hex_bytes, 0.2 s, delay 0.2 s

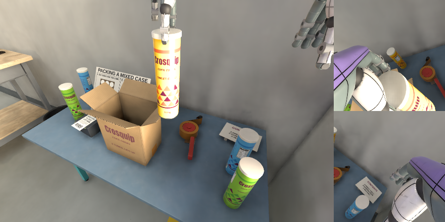R 253 84 283, 0 100 0, 34 0 94, 96, tips 15 -12 123, 21 106 124, 4 106 125, -13 107 122. L 0 84 401, 0 100 -7, -9 -6 -99, 62, tips 15 -7 124, 24 -85 125, 6 -85 125, -10 -42 56. Base. Head 20 38. Camera 676, 0 62 79, 100 0 0

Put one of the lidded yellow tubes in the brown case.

8008008008008008000008008008008008008008008008008008008006AF63886B81382D62D817800800800800800800800800800800800800800800800800800
